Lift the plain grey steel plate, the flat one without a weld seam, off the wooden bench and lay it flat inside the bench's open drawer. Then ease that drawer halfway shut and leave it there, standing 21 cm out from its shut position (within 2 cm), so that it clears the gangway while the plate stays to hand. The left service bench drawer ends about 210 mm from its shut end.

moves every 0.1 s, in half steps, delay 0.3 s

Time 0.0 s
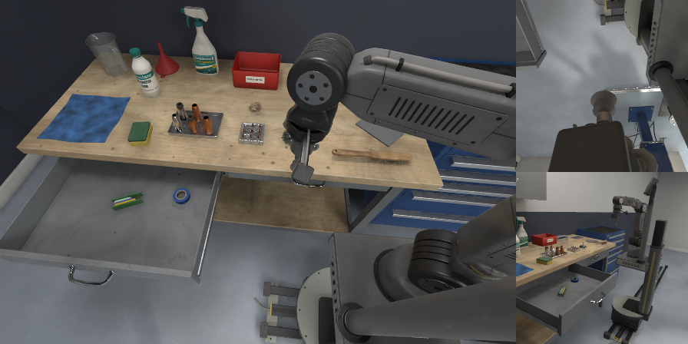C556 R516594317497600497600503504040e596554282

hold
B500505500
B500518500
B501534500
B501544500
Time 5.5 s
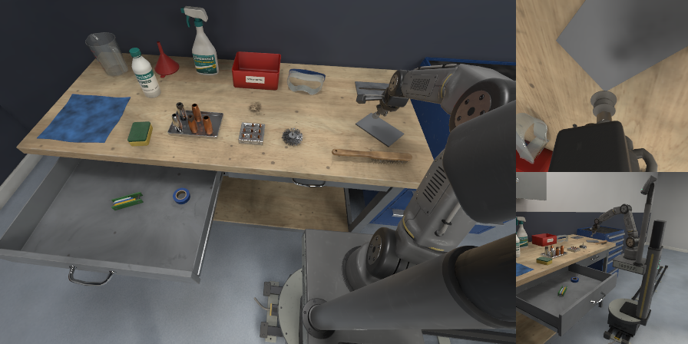C556 R606650412504595531512530405040e591564321

R529540502473500503500
R519536500482500502500
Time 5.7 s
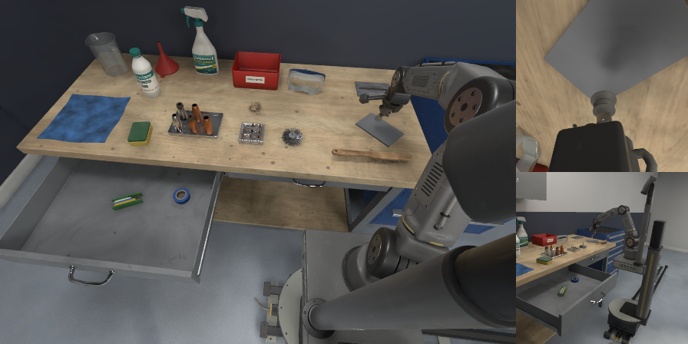C556 R609653412502598518512517402040e594568327

R508530501
R500522500
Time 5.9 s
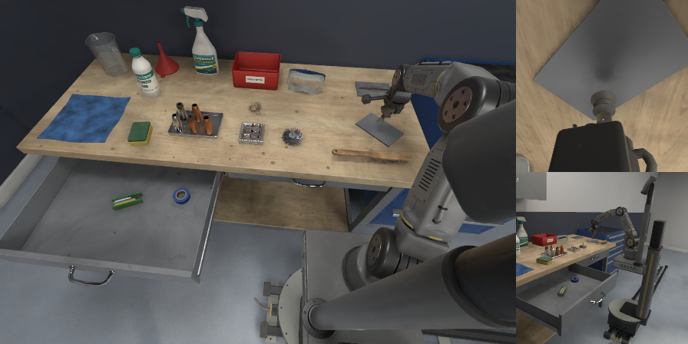C556 R613658412501600506512505401000e596573333

R498518499500500500500
R500510500
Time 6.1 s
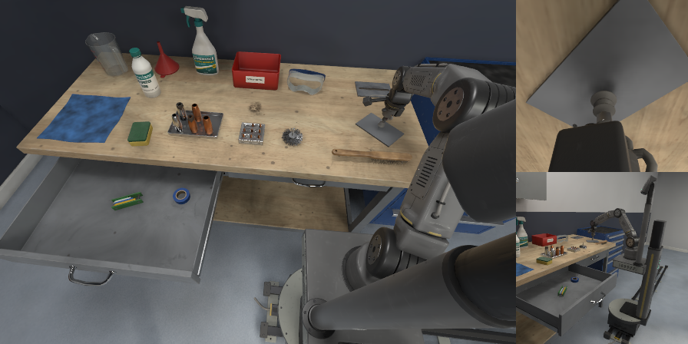C556 R615662412500600500512500401000e597575335

hold
R500510500
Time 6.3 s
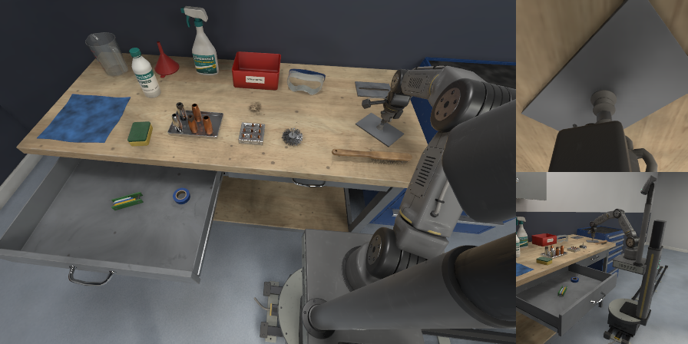C556 R615663412500600500512500401000e597575336

hold
hold
R500502500
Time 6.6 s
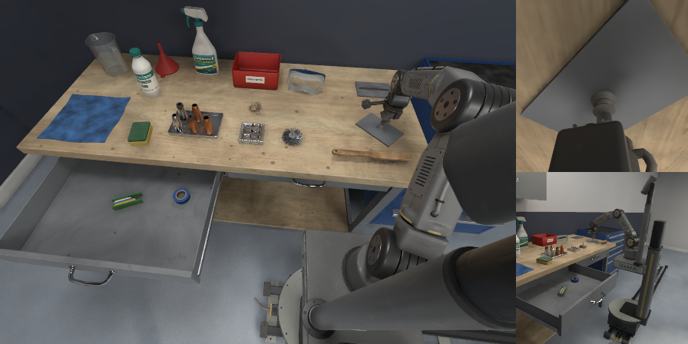C556 R615664412500600500512500401000e597575336

R500494500500498500500
R498476499500496500500
R496458499500492500500
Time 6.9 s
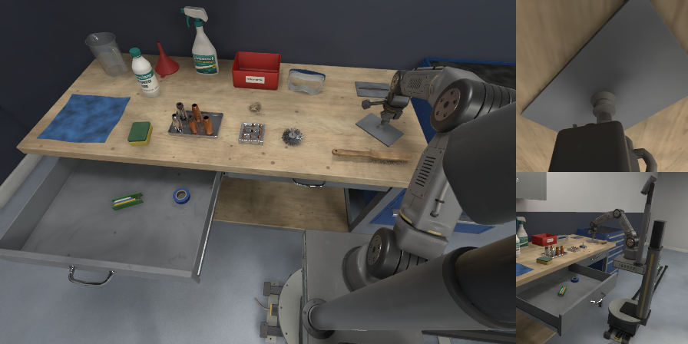C556 R615664412500600500512500401000e597575336

R494432498500488500500
R492414497500482500500
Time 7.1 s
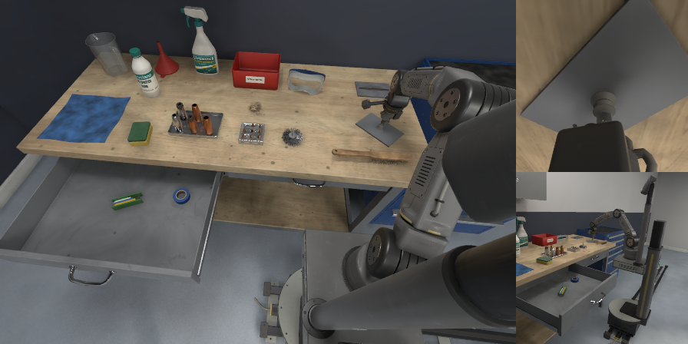C556 R614663412500600500513500401000e597575335

R484414492500480500500
R473424486500480500500
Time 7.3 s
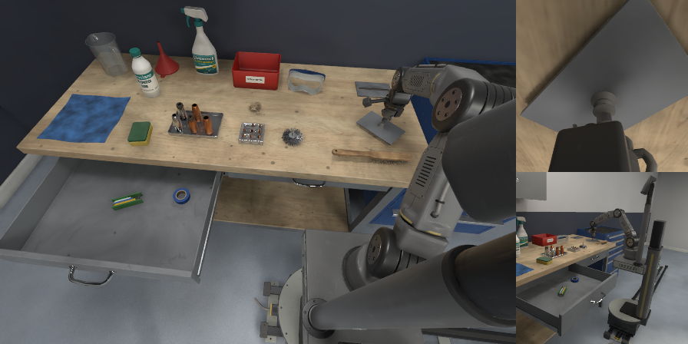C556 R614658412500600500516500401000e596573333

R449438476500476500500
R426452464500474500500
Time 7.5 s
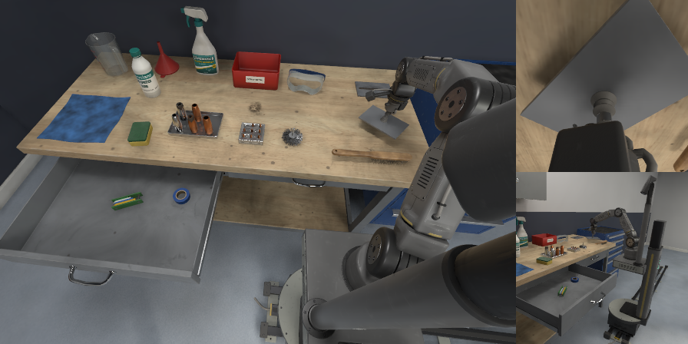C556 R613651412500600500522500402000e596571331

R411468457500474500500
R404480454499472502500
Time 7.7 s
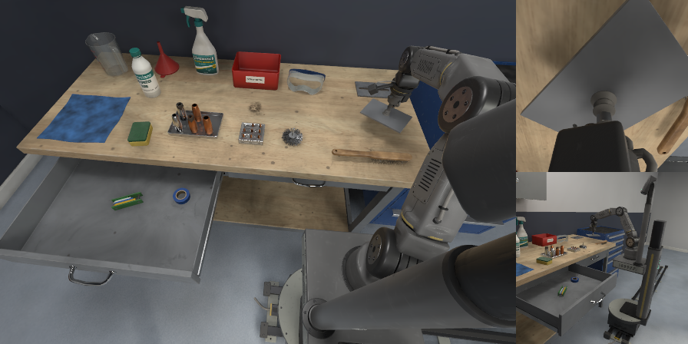C556 R611643410500600500529500404000e594569328

R400490453499470502500
R400498453500470500500
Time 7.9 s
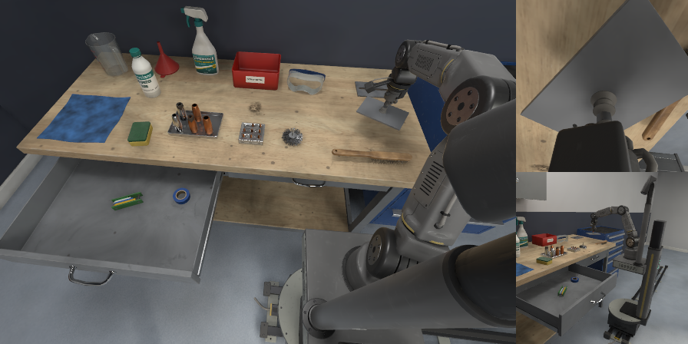C556 R600637405501600500541500409000e588563320

R402502453500472500500
R403502451500472500500
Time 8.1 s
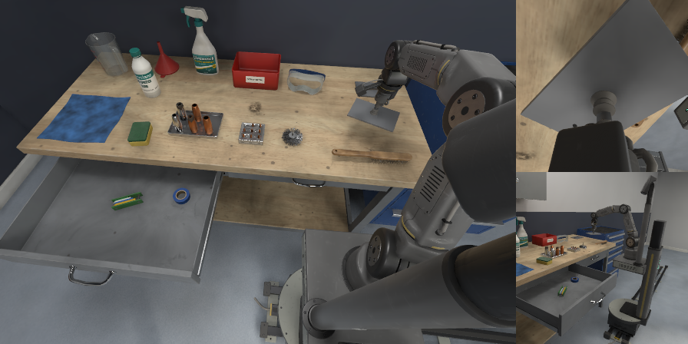C556 R592636401500600500549500413000e587562317

R403500451500472500500
R402500453498472499500
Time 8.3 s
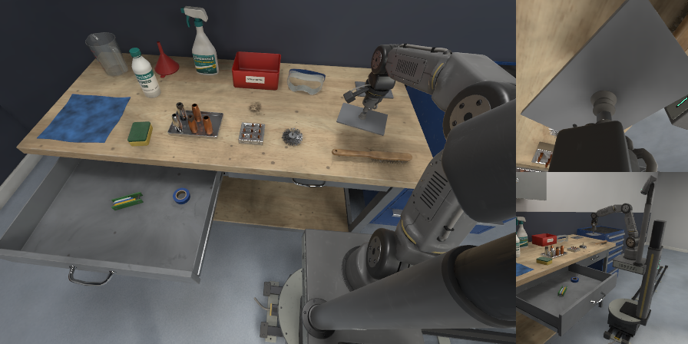C556 R578636394500600500561500421000e582559310

R402502453497472501500
R402502453499472502500
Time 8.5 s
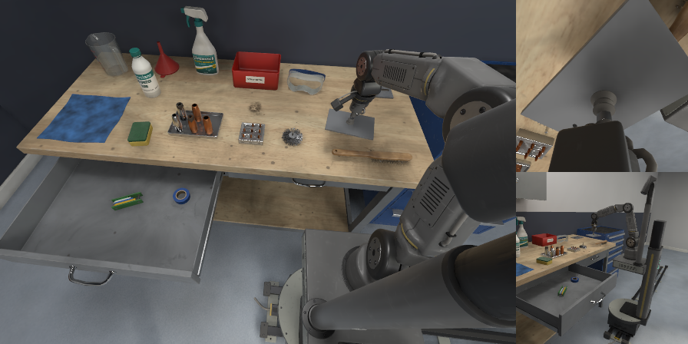C556 R567637389500600501569500428000e579557306

R403502451500472500500
R403502451500470500500
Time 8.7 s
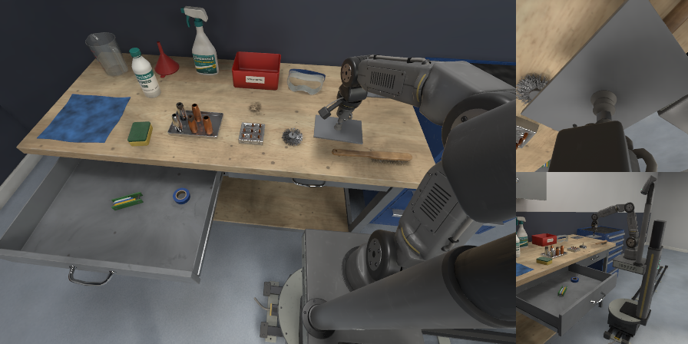C556 R559637385501600500575500434000e578557305

R404502454500470500500
R404502454500472500500
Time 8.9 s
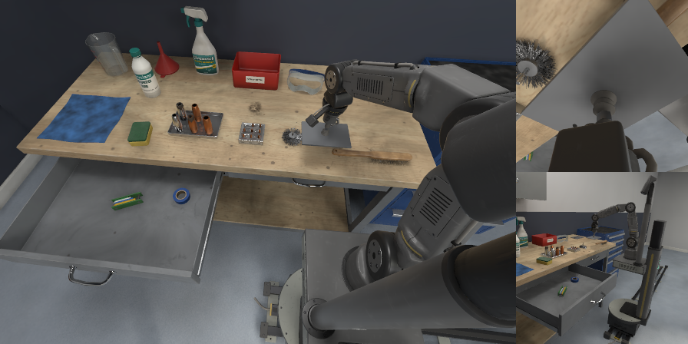C556 R548638380500600500582500442000e576556303

R402502453499472502500
R402500453499472502500e488506523
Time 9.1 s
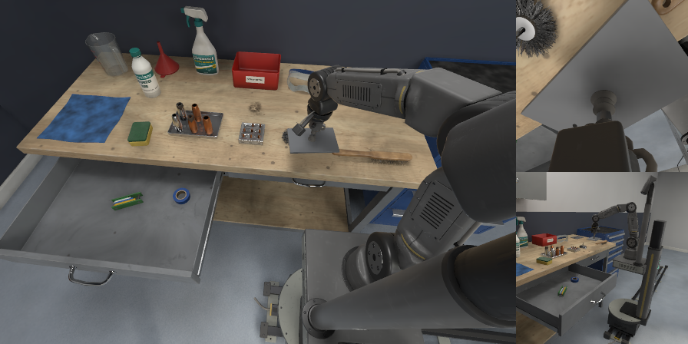C556 R537639374500600500588500452000e574556302

R402502453500472500500e485508531
R404502454500472500500e476512532
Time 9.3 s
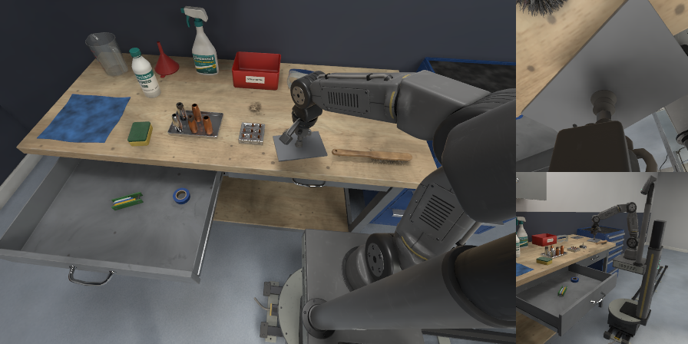C556 R523639368500600500594500465000e571557303

R403502451499470502500
R404502452499470502500
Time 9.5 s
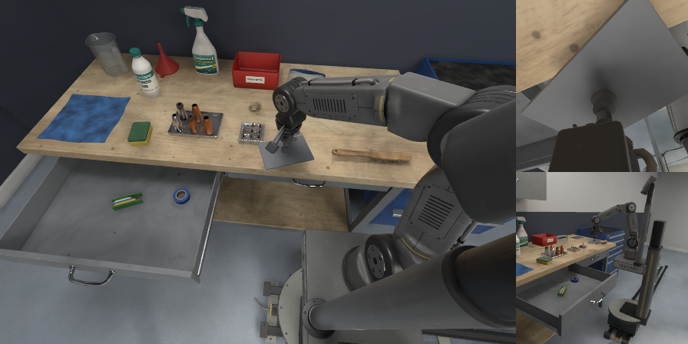C556 R515640363500600500596500473000e571557305

R404502454500472500500
R402502453500472500500
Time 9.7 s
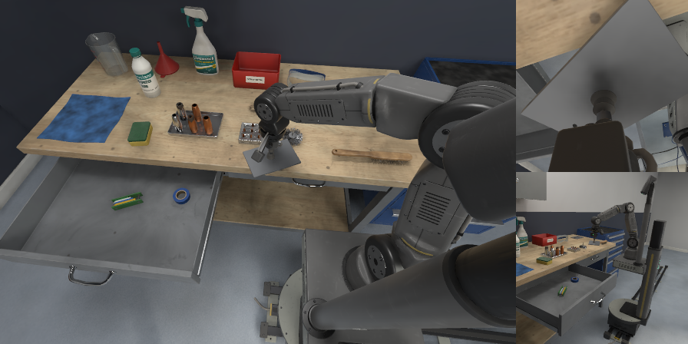C556 R501641357500600500599500486000e566559310

R403502451500472500500
R403502451500472500500
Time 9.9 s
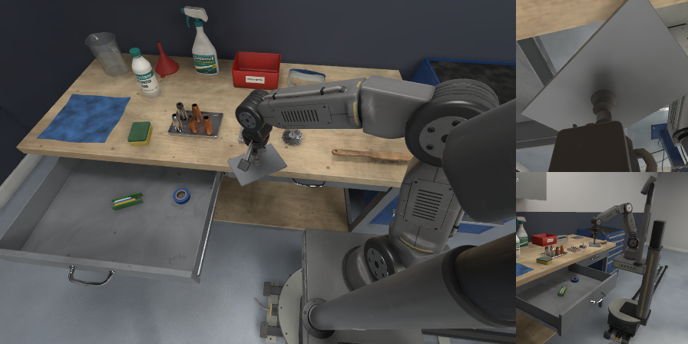C556 R491641352500600500600500498000e562562315

R402502453499470502500
R404502454499472502500
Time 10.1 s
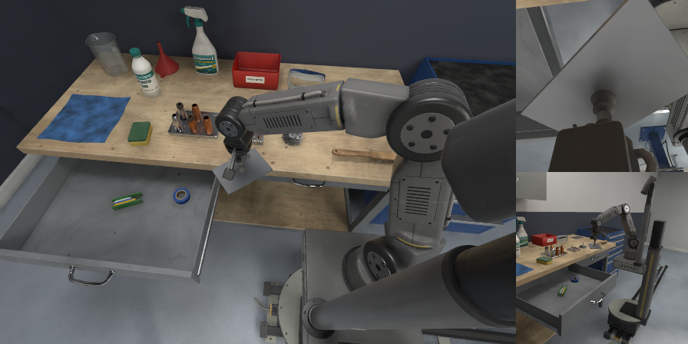C556 R480642346501600500600499509000e555565319

R404504452500472500500
R404508452500470500500
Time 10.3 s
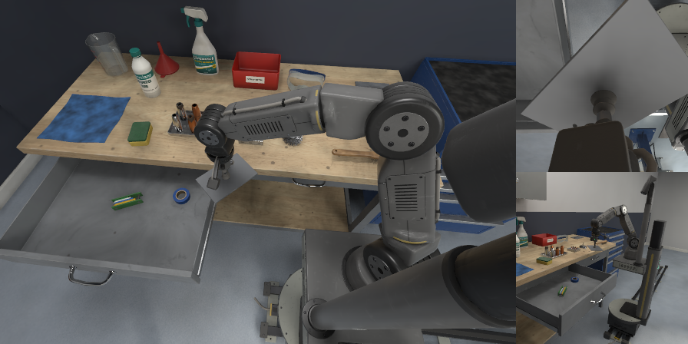C556 R468643341501600500598499520000e548569322

R406516455499472502500
R408526455501472503500
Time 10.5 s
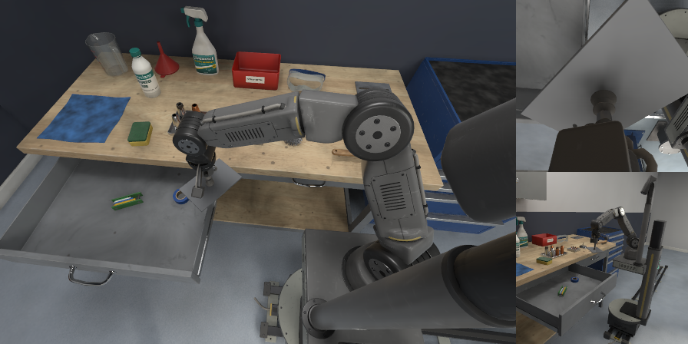C556 R458644335501600500595500530000e539575323

R414538460502472501500
R426552464500472500500
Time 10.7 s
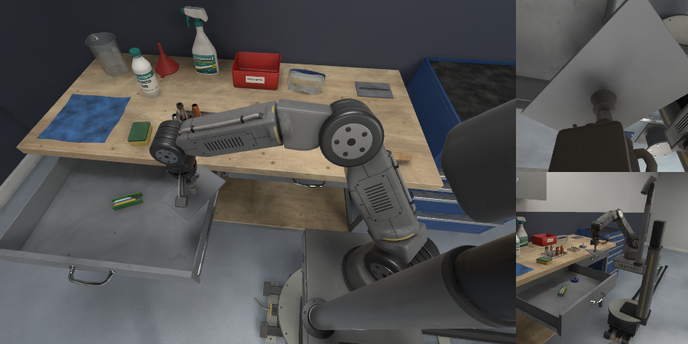C556 R449645331501600500592499539000e534578323

R445568475499474502500
R465582484499474502500e463558502
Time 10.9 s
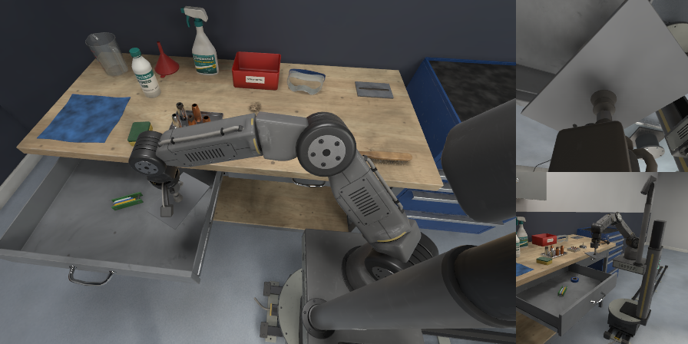C556 R437649325500600500586500551000e521589321

R482590492500474500500
R490594499500474500500
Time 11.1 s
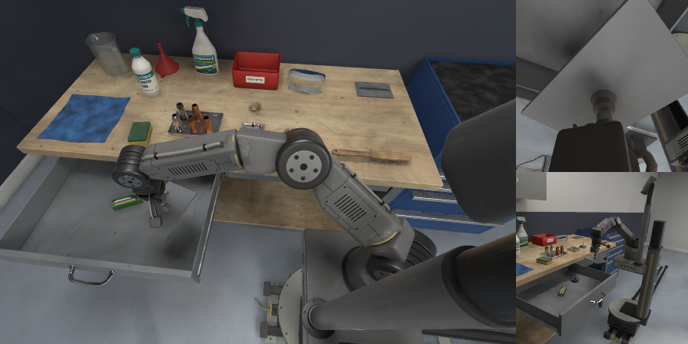C556 R429656321501600500580500560000e514596319

R496590499499478502500
R499584502499484502500
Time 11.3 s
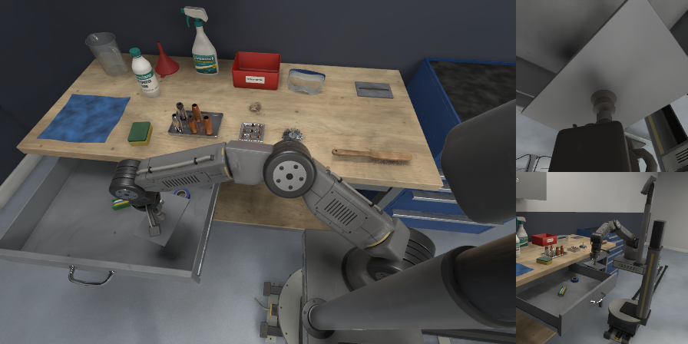C556 R426664320500600500575500566000e512600319

R501576503500490500500
R501566503
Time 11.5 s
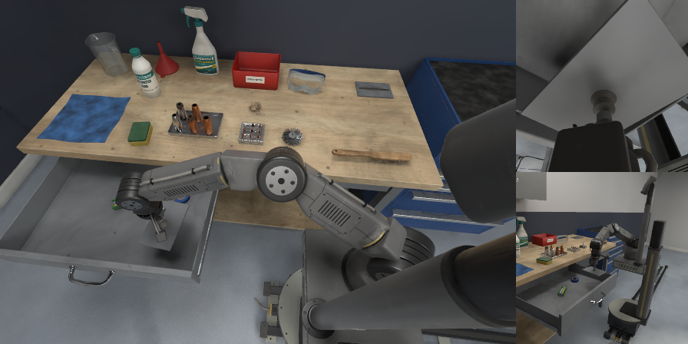C556 R424677319501600500567500574000e509608320

R502548501502498501500
R502530501
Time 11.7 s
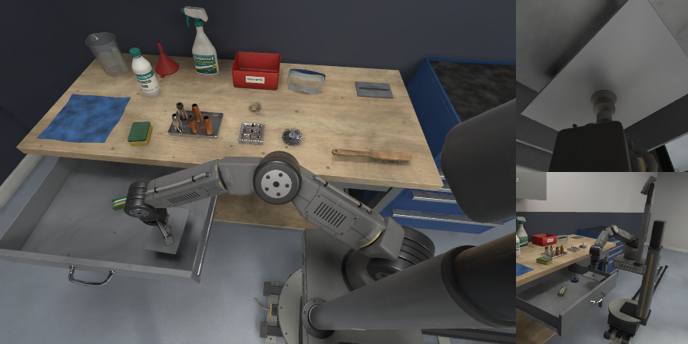C556 R424687319500600500563500578000e507612321

R500514500
hold
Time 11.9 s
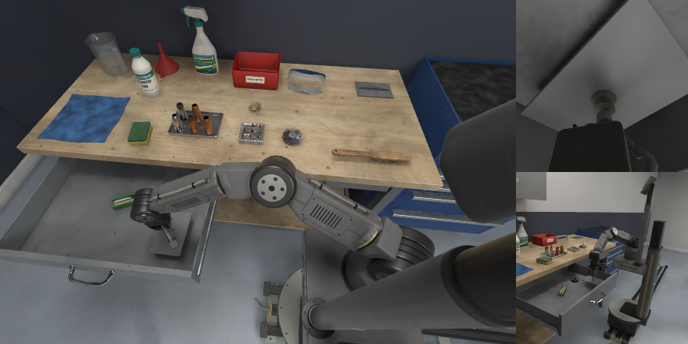C556 R424695319501600500562500578000e506615321

hold
R502494501
